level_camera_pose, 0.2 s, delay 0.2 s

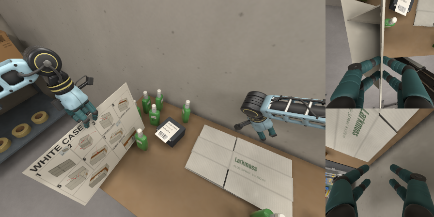R 428 537 347, 57 82 8, -14 0 99, 43, tips 19 -30 131, 19 30 131, -19 30 131, -19 -30 132. L -258 412 304, 18 98 -11, 85 -21 -48, 0, tips 19 10 129, 19 -3 129, -19 -3 129, -19 10 130. Base. Head 0 49. Camera 740, 0 75 66, 100 0 0
R607634337557582508486500599043t500500500i500500500m500500500r500500500 L436603326518598489585479452000t500500500i500500500m500500500r500500500 B500500500 E500500

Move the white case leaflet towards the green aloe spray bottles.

Rm500499500r500501500 L436605326518598490586479452000t500482491i500526482m500526482r500472482
